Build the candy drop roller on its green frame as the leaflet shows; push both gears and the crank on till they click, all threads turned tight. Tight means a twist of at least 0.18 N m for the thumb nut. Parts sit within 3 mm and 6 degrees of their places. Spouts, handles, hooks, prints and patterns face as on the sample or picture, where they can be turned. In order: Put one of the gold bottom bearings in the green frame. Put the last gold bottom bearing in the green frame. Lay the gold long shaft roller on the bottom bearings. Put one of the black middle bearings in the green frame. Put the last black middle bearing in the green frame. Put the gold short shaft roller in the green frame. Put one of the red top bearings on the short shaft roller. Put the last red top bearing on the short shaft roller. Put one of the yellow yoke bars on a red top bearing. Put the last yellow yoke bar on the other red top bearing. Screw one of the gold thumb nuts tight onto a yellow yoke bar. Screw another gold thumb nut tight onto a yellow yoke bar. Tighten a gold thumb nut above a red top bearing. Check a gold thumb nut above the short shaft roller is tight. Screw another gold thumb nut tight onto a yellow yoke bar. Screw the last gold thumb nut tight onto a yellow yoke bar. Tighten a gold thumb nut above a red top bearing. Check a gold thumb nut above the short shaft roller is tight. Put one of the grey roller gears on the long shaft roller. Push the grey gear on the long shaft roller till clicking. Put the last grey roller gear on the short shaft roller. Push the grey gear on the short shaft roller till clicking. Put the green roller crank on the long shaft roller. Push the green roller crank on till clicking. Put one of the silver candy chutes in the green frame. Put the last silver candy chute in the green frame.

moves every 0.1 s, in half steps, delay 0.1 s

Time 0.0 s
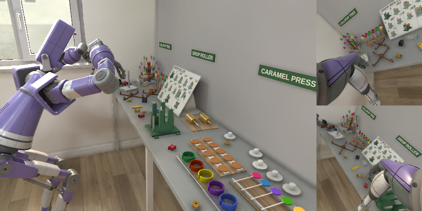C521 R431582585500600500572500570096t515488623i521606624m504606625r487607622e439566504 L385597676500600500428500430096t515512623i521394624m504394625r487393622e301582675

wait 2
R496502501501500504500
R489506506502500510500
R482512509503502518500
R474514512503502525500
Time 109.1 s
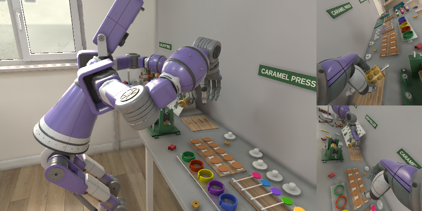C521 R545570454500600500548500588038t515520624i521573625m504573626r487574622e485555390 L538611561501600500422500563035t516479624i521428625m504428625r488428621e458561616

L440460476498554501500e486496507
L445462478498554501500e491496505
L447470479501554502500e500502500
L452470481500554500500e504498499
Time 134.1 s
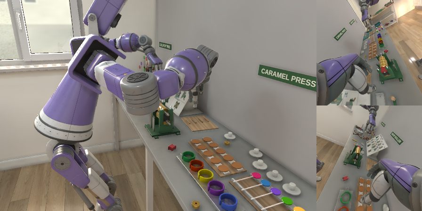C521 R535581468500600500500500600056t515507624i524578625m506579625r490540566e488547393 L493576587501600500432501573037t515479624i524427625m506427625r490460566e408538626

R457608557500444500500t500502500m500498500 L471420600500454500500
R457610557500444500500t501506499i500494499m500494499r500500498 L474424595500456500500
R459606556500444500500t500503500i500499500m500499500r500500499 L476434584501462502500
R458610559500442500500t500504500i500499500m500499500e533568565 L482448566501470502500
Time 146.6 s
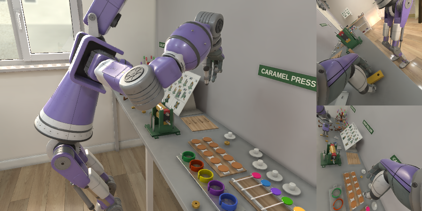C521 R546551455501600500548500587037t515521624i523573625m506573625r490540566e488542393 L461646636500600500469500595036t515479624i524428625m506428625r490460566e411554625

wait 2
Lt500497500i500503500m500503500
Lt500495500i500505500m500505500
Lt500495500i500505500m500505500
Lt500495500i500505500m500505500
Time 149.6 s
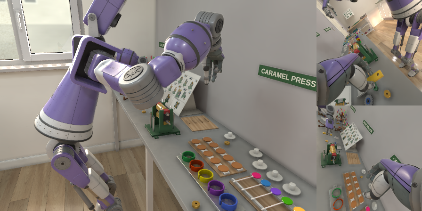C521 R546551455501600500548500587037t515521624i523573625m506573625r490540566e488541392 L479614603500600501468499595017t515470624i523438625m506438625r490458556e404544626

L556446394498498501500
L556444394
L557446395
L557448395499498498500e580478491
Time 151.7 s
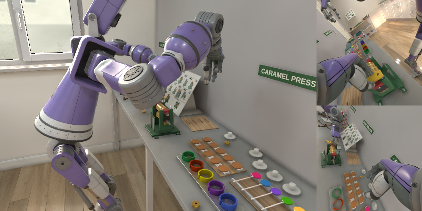C521 R546551455501600500548500587037t515521624i523573625m506573625r490540566e488541392 L501604560500600500468500595017t515470624i523438625m506439625r490458556e435540623

L500496500
hold
hold
hold
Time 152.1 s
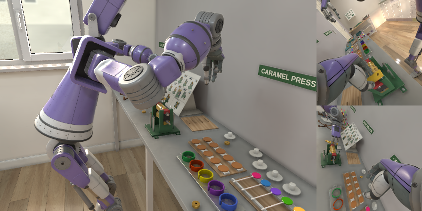C521 R546551455501600500548500587037t515521624i523573625m506573625r490540566e488541392 L501604560500600500468500595017t515470625i523438625m506439625r490457556e435540623

hold
hold
L498500501500502500500
L497502499500504500500
L497506499
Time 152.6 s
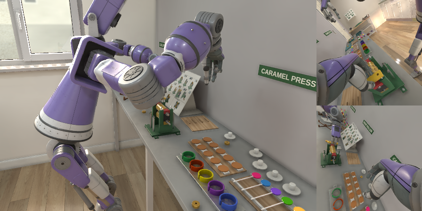C521 R546551455501600500548500587037t515521624i523573625m506573625r490540566e488541392 L501604560500600500468500595017t515470625i523438625m506439625r490457556e435540623

L500508500
L500510500
L500510500
L500512500
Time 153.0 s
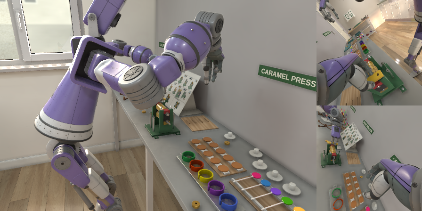C521 R546551455501600500548500587037t515521624i523573625m506573625r490540566e488541392 L500605560500600500469500595017t515470625i523438625m506439625r490457556e435541623

L500510500
L500510500
L502508499
L500506500
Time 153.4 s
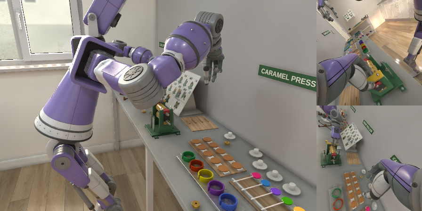C521 R546551455501600500548500587037t515521624i523573625m506573625r490540566e488541392 L500607560500600500469500595017t515470625i523438625m506439625r490457556e435542623

L500502500
hold
hold
Lt500490497i500504499m500504498
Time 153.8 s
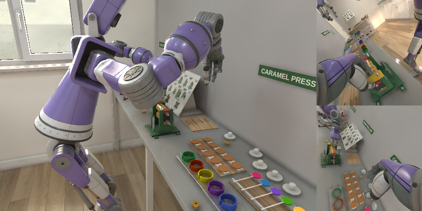C521 R546551455501600500548500587037t515521624i523573625m506573625r490540566e488541392 L500608560500600500469500595017t515470625i523438625m506439625r490457556e435543622

Lt500499500i500501500m500501500
Lt500501500i500499500m500499500
Lt500501500i500498500m500498500
Lt500501500i500498500m500498500
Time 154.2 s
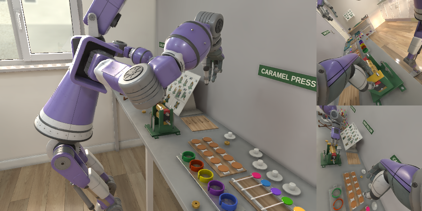C521 R546551455501600500548500587037t515521624i523573625m506573625r490540566e488541392 L500608560500600500469500595019t515472625i524438625m506438626r490457556e435543622

Lt500502500i500497500m500497500
Lt500507500i500492500m500492500r500501503
Lm500492500r500501505
Lr500501505
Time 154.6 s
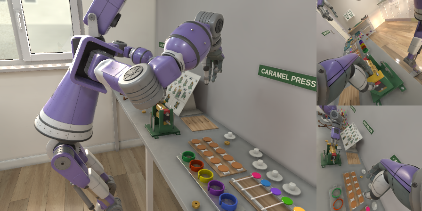C521 R546551455501600500548500587037t515521624i523573625m506573625r490540566e488541392 L500608560500600500469500595027t515475625i524433625m506433626r490457556e435543622

Lt500501500i500498500r500501506
Lr500501505
Lr500501504
hold
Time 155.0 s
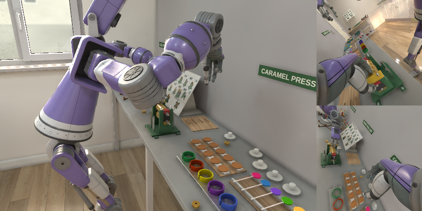C521 R546551455501600500548500587037t515521624i523573625m506573625r490540566e488541392 L500608560500600500469500595036t515479625i524428625m506428626r490459564e435543622

hold
L500490500
L500472500
L501452508501498497500
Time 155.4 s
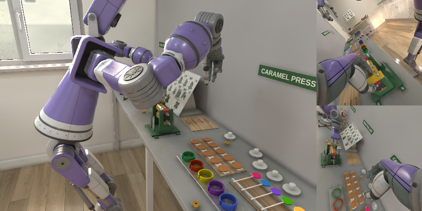C521 R546551455501600500548500587037t515521624i523573625m506573625r490540566e488541392 L501607560500600500469500595036t515479625i524428625m506428626r490460566e435542623

L505444524502494495500
L509450552504490488500e459476511
L515470586508484482500
L521486612512476476500
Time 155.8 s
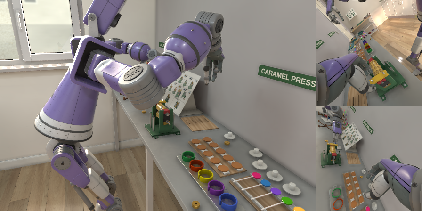C521 R546552454501600500548500587037t515521624i523573625m506573625r490540566e488541392 L502597568506600502464500593036t515479625i524428625m506428626r490460566e431539624

L524494621514474474500
L526492627515474473500
L525492625516474475500
L524494621516474475500e456500502
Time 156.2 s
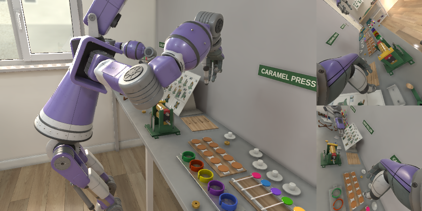C521 R546551455501600500548500587037t515521624i523573625m506573625r490540566e488541392 L508595593523596514448500586036t515479625i524428625m506428626r490460566e417539626

L525494625518474474500e466498500
L525492625521474475500
L525494625521474477500
L525496619520476480500
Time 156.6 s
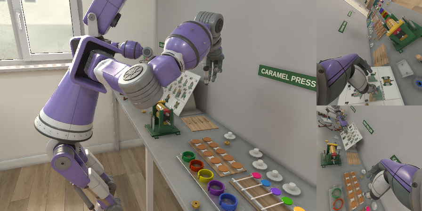C521 R546551455501600500548500587037t515521624i523573625m506573625r490540566e488541392 L514593619535588531433500574036t515479625i524428625m506428626r490460566e410539626

L524496610521476482500
L522496592518480485500
L516496566515486488500
L511498541510492492500
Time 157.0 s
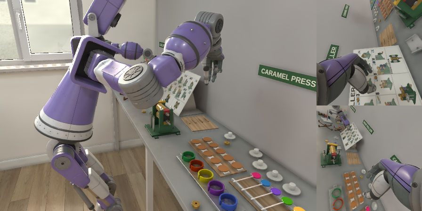C521 R546551455501600500548500587037t515521624i523573625m506573625r490540566e488541392 L519592641539579547423500564036t515479625i524428625m506428626r490460566e410541626

L504498518
L501498504502498499500
hold
hold
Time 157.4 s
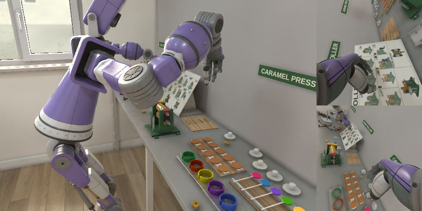C521 R546551455501600500548500587037t515521624i523573625m506573625r490540566e488541392 L519591645540576551421500561036t515479625i524428625m506428626r490460566e411541626

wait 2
B500502500
B500504500
B500507500
B500509500
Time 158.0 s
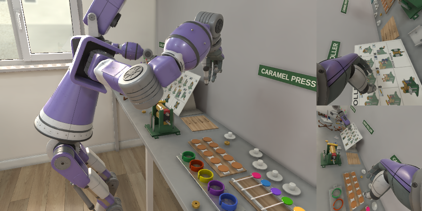C521 R546552455501600500548500587037t515521624i523573625m506573625r490540566e488541393 L519591645539576551421500561036t515479625i524428625m506428626r490460566e410541627

B500512500
B500514500
B500517500
B500519500
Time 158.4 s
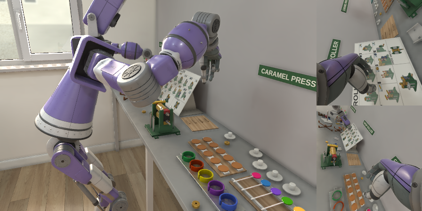C521 R544552459501600500548500587037t515521624i523573625m506573625r490540566e486541397 L518591649539576551421500561036t515479625i524428625m506428626r490460566e409541631

B500521499
B500522499
B499525500
B499527500
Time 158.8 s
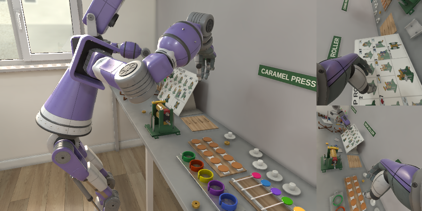C521 R541551467501600500549500587037t515521624i523573625m506573625r490540566e483541405 L515591657540576551421500561036t515479625i524428625m506428626r490460566e406541639

B500529500
B500531499
B500532500
B500534500
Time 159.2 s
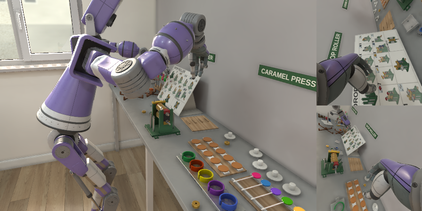C521 R537551478501600500549500587037t515521624i523573625m506573625r490540566e478541416 L511591668540576551421500561036t515479625i524428625m506428626r490460566e402541650

B500536500
B500537499
B499538499
B499539500
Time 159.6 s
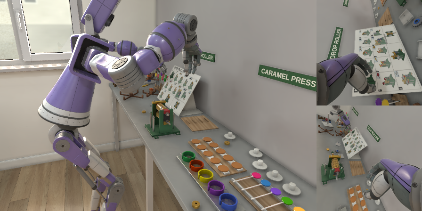C521 R532551491501600500549500587037t515521624i523573625m506573625r490540566e473541429 L506592681540576551421500562036t515479625i524428625m506428626r490460566e397541663

B500540500
B500541500
L501502502 B500542499
B500543499
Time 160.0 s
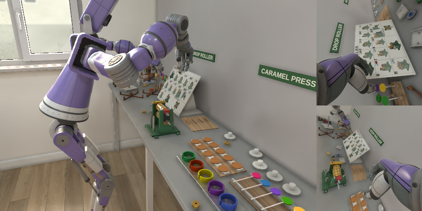C521 R526551506501600500549500587037t515521624i523573625m506573625r490540566e467541444 L500591696540576551421500562036t515479625i524428625m506428626r490460566e391541678

B500543499
B499543500
B499542500
B500544500
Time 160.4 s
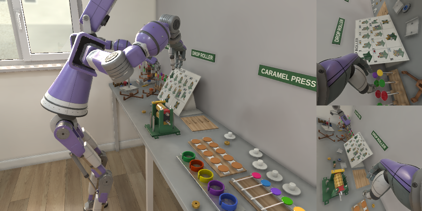C521 R519551522501600500549500587037t515521624i523573625m506573625r490540566e461541460 L494592713540576551421500562036t515479625i524428625m506428626r490460566e385541695

B500543499
B500542499
B499543499
B499542500
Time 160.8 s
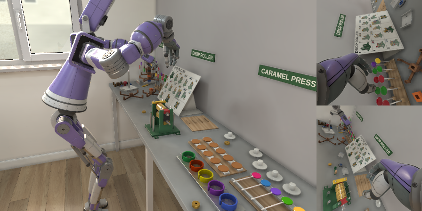C521 R513551539501600500549500587037t515521624i523573625m506573625r490540566e454541476 L488592729540576551421500562036t515479625i524428625m506428626r490460566e379541711

B500541500
B500539500
B500539499
B500537499
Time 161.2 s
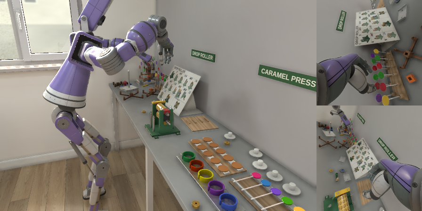C521 R507551554501600500549500587037t515521624i523573625m506573625r490540566e448541492 L482592745540576551421500562036t515479625i524428625m506428626r490460566e373541727

B500536500
B499536500
B499534500
B500533499
